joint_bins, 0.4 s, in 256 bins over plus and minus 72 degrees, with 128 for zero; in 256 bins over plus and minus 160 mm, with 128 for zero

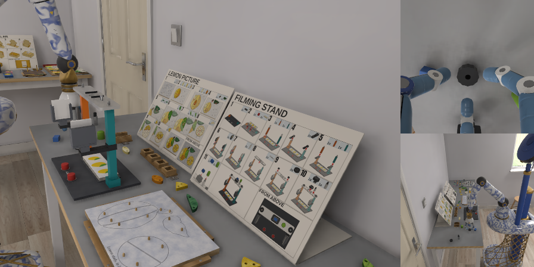R joints -3 38 3 126 -6 16 46, 418 34 41, 0 0 -100, 82 -57 0, 49, tips 0 -33 146, 28 16 147, -28 16 146. Torso joints 589. Base. Camera 167 -1270 476, 51 79 -33, 85 -53 4

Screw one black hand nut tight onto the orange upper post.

127 134 127 126 128 124 128 88 128 128 128 128 128 128 128 128 128 128 128 128 128
